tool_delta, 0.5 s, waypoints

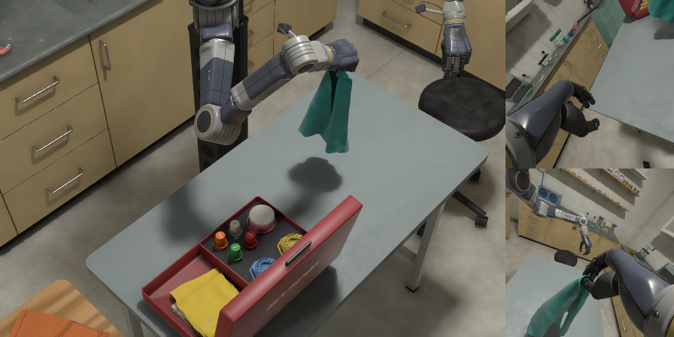R 217 1141 1372, 14 93 34, 80 -31 52, 0, tips 17 43 122, 24 58 125, 7 55 124, -10 43 56, -22 42 51. L 592 1380 1643, 1 99 -14, -5 14 99, 30, tips 15 -24 124, 24 -69 126, 7 -69 126, -10 -40 66, -21 -39 60. Base. Camera 2353, 0 74 67, 100 0 0

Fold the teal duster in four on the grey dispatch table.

R500500500t500513495i498491497m499493497r499500500l501499501 L500500500500500500501t500500500i499500500m500500500r500499500l500500500 B500500500
